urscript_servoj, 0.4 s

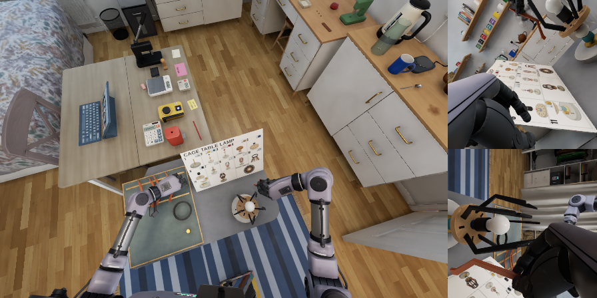R joints -6 13 119 71 -105 -133, 351 -145 293, 43 56 -71, -81 59 -3, 0, tips 15 39 124, 21 53 125, 5 53 125, -12 43 56, -28 40 51. L joints -24 19 105 74 -45 -90, 344 227 159, 41 -17 -90, -42 84 -35, 6, tips 15 -32 125, 22 -61 126, 5 -43 74, -11 -40 66, -27 -38 60. Torso joints 639. Base. Head 5 69. Camera 216 5 1006, 36 3 -93, 9 -100 0
servoj([-0.0992, 0.2345, 2.0698, 1.2477, -1.8318, -2.3294]) # right
rq_move(255) # right
set_thumb([0.015, 0.039, 0.124]) # right
set_index([0.021, 0.053, 0.125]) # right
set_middle([0.005, 0.053, 0.125]) # right
set_ring([-0.012, 0.043, 0.056]) # right
set_little([-0.028, 0.040, 0.051]) # right
servoj([-0.4108, 0.3348, 1.8309, 1.2907, -0.7843, -1.5680]) # left
rq_move(240) # left
set_thumb([0.015, -0.032, 0.125]) # left
set_index([0.022, -0.061, 0.126]) # left
set_middle([0.005, -0.043, 0.074]) # left
set_ring([-0.011, -0.040, 0.066]) # left
set_little([-0.027, -0.038, 0.060]) # left
set_torso([0.639])
set_base([0.000, 0.000, 0.0000])
set_head([0.0886, 1.1988])

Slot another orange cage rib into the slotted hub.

servoj([-0.3723, 0.4902, 2.3009, 1.3051, -1.6640, -2.2533]) # right
set_thumb([0.019, 0.065, 0.112]) # right
set_index([0.020, 0.038, 0.119]) # right
set_middle([0.005, 0.041, 0.119]) # right
set_little([-0.027, 0.040, 0.051]) # right
servoj([-0.3752, 0.2701, 1.6473, 0.9336, -0.5844, -1.2175]) # left
set_base([0.000, 0.000, 0.0001])
